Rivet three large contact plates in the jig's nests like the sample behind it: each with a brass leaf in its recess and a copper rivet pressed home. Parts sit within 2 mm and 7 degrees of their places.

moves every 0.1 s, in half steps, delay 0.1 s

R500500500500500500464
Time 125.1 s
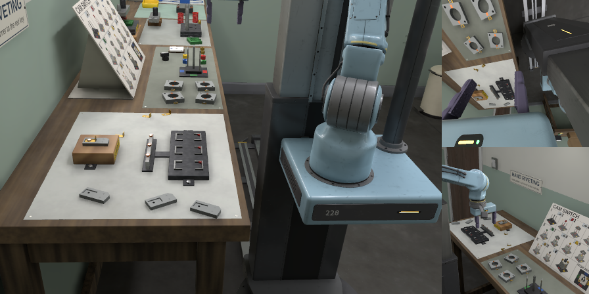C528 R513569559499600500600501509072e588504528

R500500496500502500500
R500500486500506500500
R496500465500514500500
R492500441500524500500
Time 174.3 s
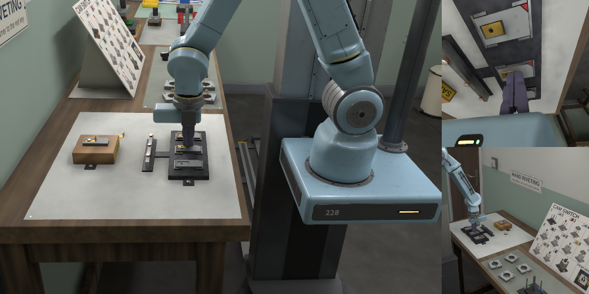C528 R486621472500600500600500509000e532503476

R500504500
hold
hold
hold
R500500500500502500510
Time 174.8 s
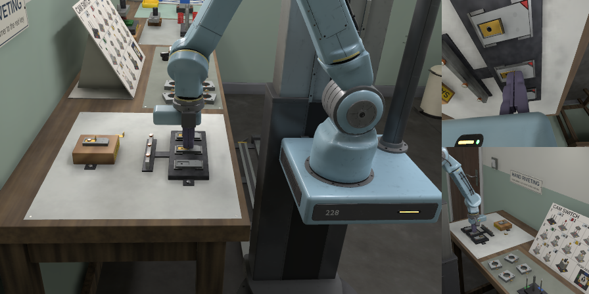C528 R486622472500600500600500509000e531503476

R500500500500502500507
R500500500500500500500
hold
R502498501
R502494501
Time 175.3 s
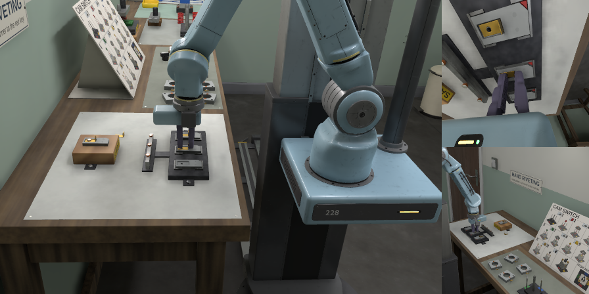C528 R486622472500600500600500508013e531503476

R502488501
R500480500
R486478508500502500500
R459484519500504500500
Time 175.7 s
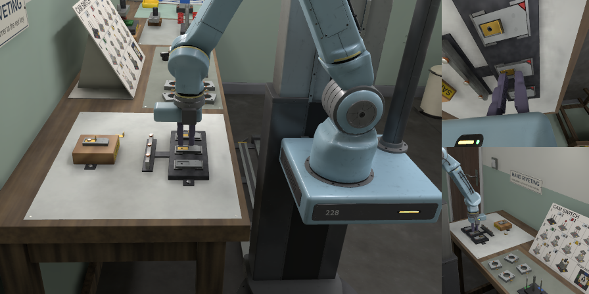C528 R486620472500600500600500508013e534502476

R432492533500506500500
R411498541500508500500
R403500545500510500500
R396502548500510500500
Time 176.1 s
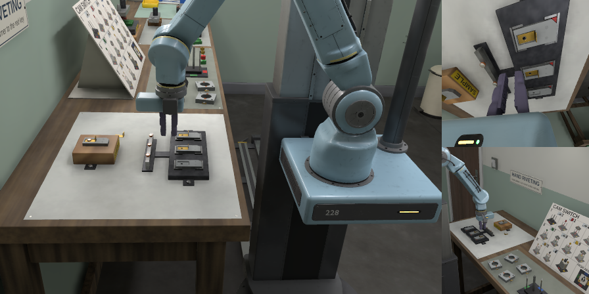C528 R473617478500600500600500504013e528505479

R399502547500510500500
R408504544500510500500
R426510534500508500500
R450522523
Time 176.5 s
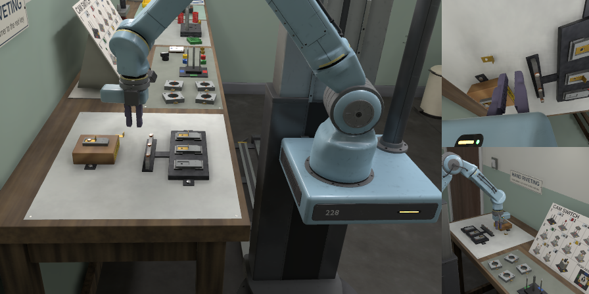C528 R451617489500600500600500496013e514515483

R471524512502502501500
R488516504
R498506499
hold
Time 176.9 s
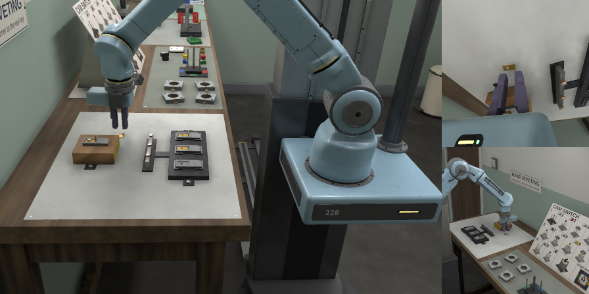C528 R444621492500600500600500494013e508520485

R502502501
hold
R500500500
hold
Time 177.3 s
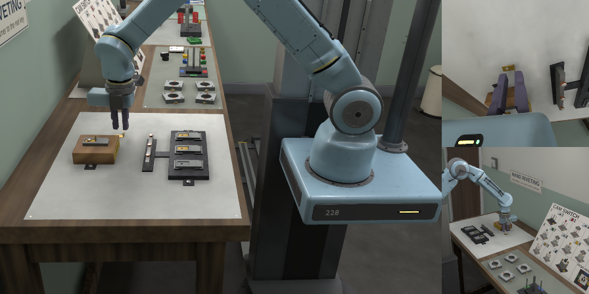C528 R444622492500600500600500494013e508520485

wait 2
R502508501500502500500
R502514501
R500516500500502500500
R500514500
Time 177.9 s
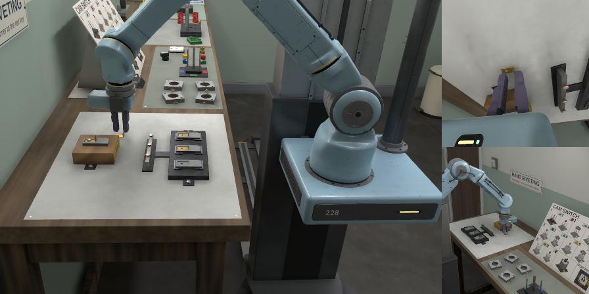C528 R444624492500600500600500493013e507521485

R500512500
R497508501
R498504499
R500502500
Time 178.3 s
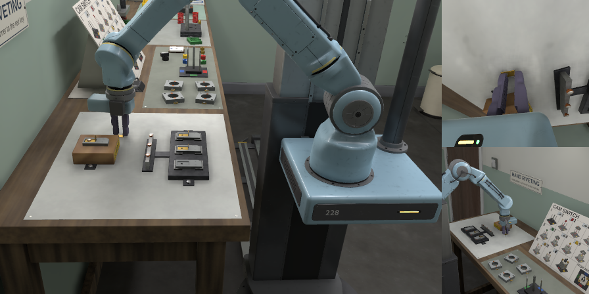C528 R444626492500600500600500492013e506522485

R500500500500500500487
R500500500
hold
hold
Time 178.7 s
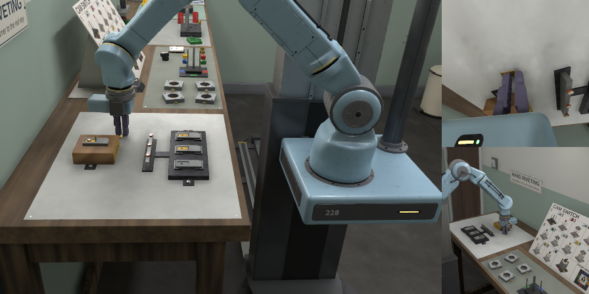C528 R444626492500600500600500492007e506522485

hold
hold
R500498500
R501486498
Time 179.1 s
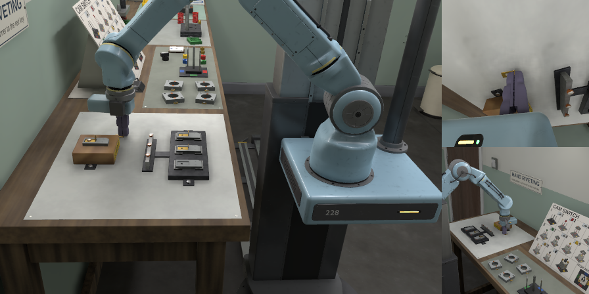C528 R444626492500600500600500492000e506522485

R507472493
R528460478500498500500
R551454457500494500500
R572466439500492500500
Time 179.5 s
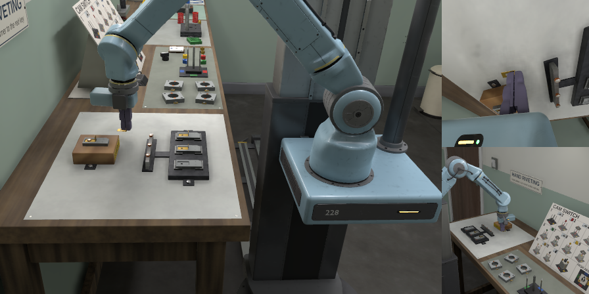C528 R447621490500600500600500493000e510518483

R582484431498492499500
R585496429498492499500
R585498429500490500500
R584498427500490500500
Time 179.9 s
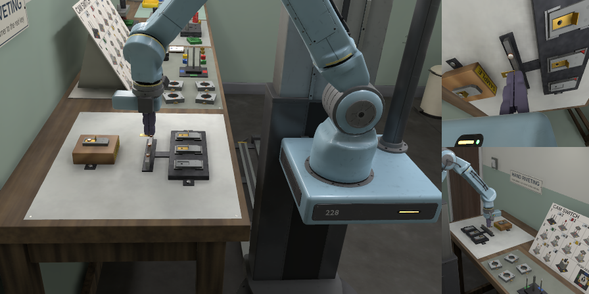C528 R466616474500600500600500500000e522509477

R583500429500492500500
R574502438500492500500
R565504446499492497500
R542512463
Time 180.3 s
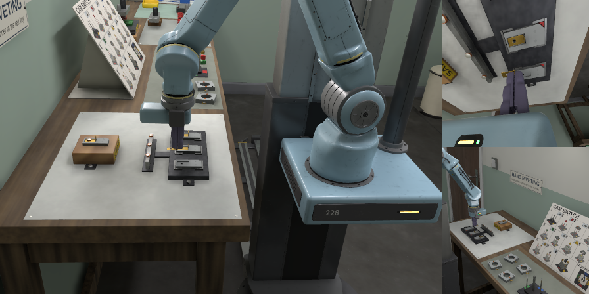C528 R483616460499600500600501507000e533503471

R524520477500498500500
R508518491
R504510498
R500504500
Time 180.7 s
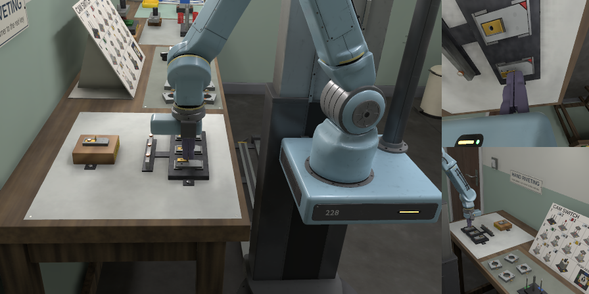C528 R488619455500600500600500508000e534503468

hold
hold
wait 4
R501502503
R501504503
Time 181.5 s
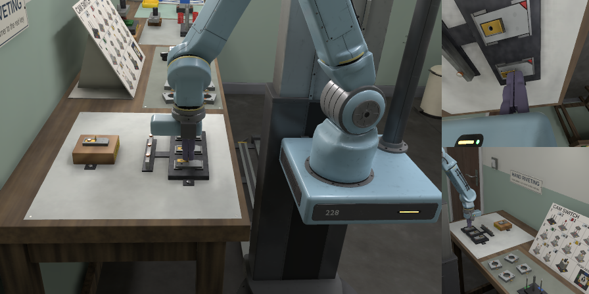C528 R487620455500600500600500508000e533503468

R500506500
R500508496
R500508496
R500504500
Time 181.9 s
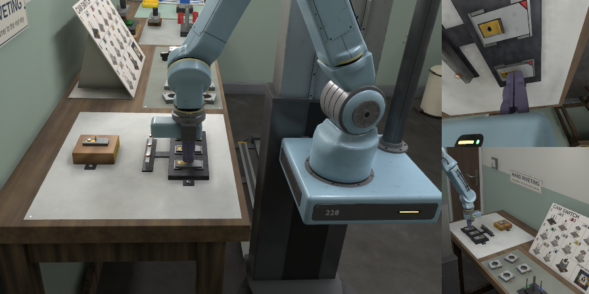C528 R488621455500600500600500508000e533503468

hold
hold
R500502500
hold
R500500500
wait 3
R500500500500500500510
hold
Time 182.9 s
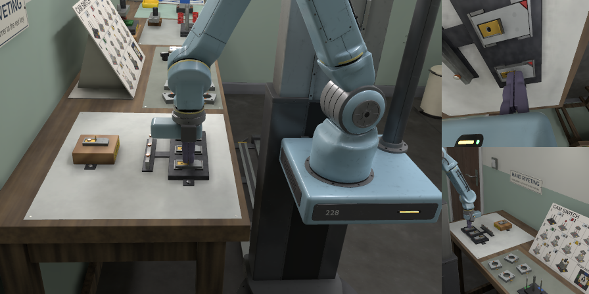C528 R488622455500600500600500508000e532503467

hold
hold
hold
R502496501
R503492499
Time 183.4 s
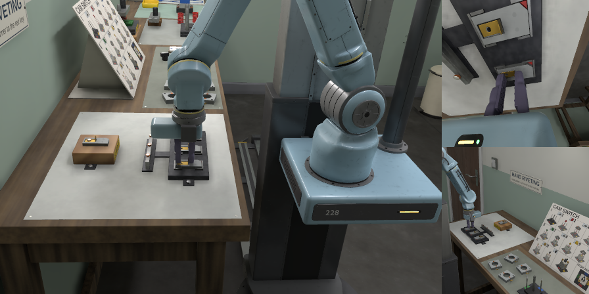C528 R488622455500600500600500508016e532503467

R503486499
R500480500500504500500
R494480501500514500500
R488486500500522500500
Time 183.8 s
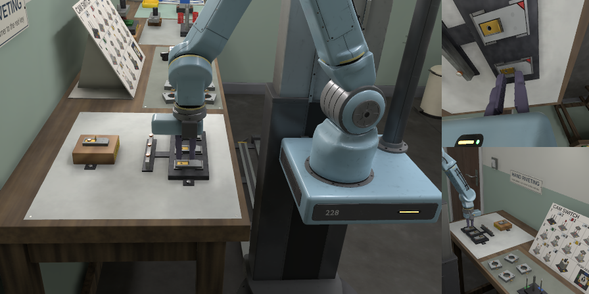C528 R488619455500600500600500507016e535502468

R484492499500530500500
R482498503500536500500
R480500502500538500500
R481500500500538500500
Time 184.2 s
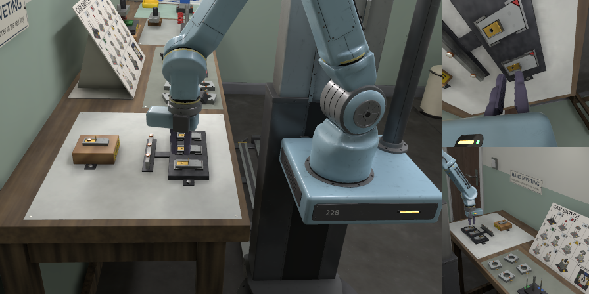C528 R485616455500600500599500489016e535502467

R480500502500538500500
R480500502500538500500
R481502500500538500500
R482500503500536500500
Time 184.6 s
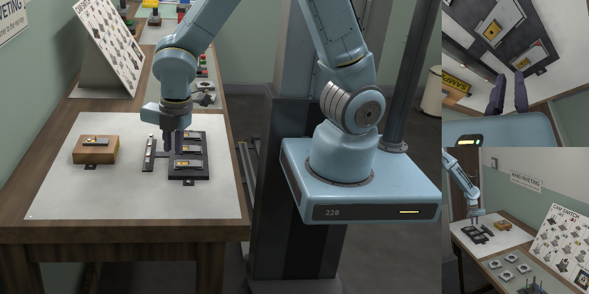C528 R481617456500600500591500458016e533504465

R482500503500536500500
R480500502502538501500
R481500500502538501500
R481500500500538500500
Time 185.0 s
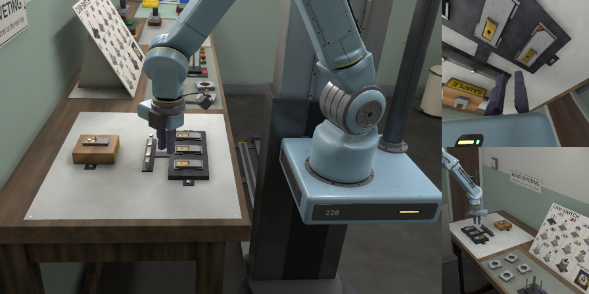C528 R476617456500600500575500434016e531505462

R480500502500538500500
R480500502500538500500
R481500500500536500500
R482500503500536500500
